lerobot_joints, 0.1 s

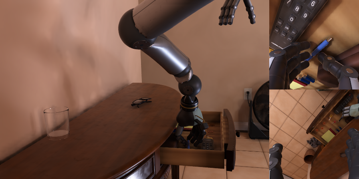R joints 135 28 -126 98 -74 37 62, 544 -198 1075, 0 0 -100, 0 100 0, 126, tips 0 -75 145, 23 74 147, 0 74 147, -23 74 147. L joints 64 25 -100 84 -48 -27 41, 542 61 643, 25 -17 -96, 16 98 -13, 14, tips 0 15 144, 23 -16 146, 0 -16 146, -23 -16 146. Torso joints 690. Camera -256 715 1043, 86 -47 -19, -49 -87 -5
{"right_j1.pos": 135.0, "right_j2.pos": 28.4, "right_j3.pos": -126.1, "right_j4.pos": 97.5, "right_j5.pos": -73.7, "right_j6.pos": 36.6, "right_j7.pos": 61.7, "right_grip.pos": 100, "right_thumb_x.pos": 0.0, "right_thumb_y.pos": -75.3, "right_thumb_z.pos": 145.1, "right_index_x.pos": 23.0, "right_index_y.pos": 73.6, "right_index_z.pos": 146.7, "right_middle_x.pos": 0.0, "right_middle_y.pos": 73.6, "right_middle_z.pos": 146.7, "right_ring_x.pos": -23.0, "right_ring_y.pos": 73.6, "right_ring_z.pos": 146.7, "left_j1.pos": 63.8, "left_j2.pos": 25.2, "left_j3.pos": -100.4, "left_j4.pos": 84.4, "left_j5.pos": -47.7, "left_j6.pos": -27.2, "left_j7.pos": 41.1, "left_grip.pos": 11, "left_thumb_x.pos": 0.0, "left_thumb_y.pos": 15.4, "left_thumb_z.pos": 143.5, "left_index_x.pos": 23.0, "left_index_y.pos": -16.3, "left_index_z.pos": 146.0, "left_middle_x.pos": 0.0, "left_middle_y.pos": -16.2, "left_middle_z.pos": 146.1, "left_ring_x.pos": -23.0, "left_ring_y.pos": -16.2, "left_ring_z.pos": 146.1, "t1.pos": 689.9}

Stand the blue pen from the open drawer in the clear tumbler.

{"right_j1.pos": 135.0, "right_j2.pos": 28.4, "right_j3.pos": -126.1, "right_j4.pos": 97.5, "right_j5.pos": -73.7, "right_j6.pos": 36.6, "right_j7.pos": 61.7, "right_grip.pos": 100, "right_thumb_x.pos": 0.0, "right_thumb_y.pos": -75.3, "right_thumb_z.pos": 145.1, "right_index_x.pos": 23.0, "right_index_y.pos": 73.6, "right_index_z.pos": 146.8, "right_middle_x.pos": 0.0, "right_middle_y.pos": 73.6, "right_middle_z.pos": 146.8, "right_ring_x.pos": -23.0, "right_ring_y.pos": 73.6, "right_ring_z.pos": 146.8, "left_j1.pos": 65.5, "left_j2.pos": 22.1, "left_j3.pos": -101.0, "left_j4.pos": 80.4, "left_j5.pos": -52.8, "left_j6.pos": -22.7, "left_j7.pos": 37.9, "left_grip.pos": 10, "left_thumb_x.pos": 0.0, "left_thumb_y.pos": 15.1, "left_thumb_z.pos": 144.3, "left_index_x.pos": 23.0, "left_index_y.pos": -15.8, "left_index_z.pos": 146.3, "left_middle_x.pos": 0.0, "left_middle_y.pos": -15.2, "left_middle_z.pos": 146.5, "left_ring_x.pos": -23.0, "left_ring_y.pos": -14.7, "left_ring_z.pos": 146.5, "t1.pos": 689.9}
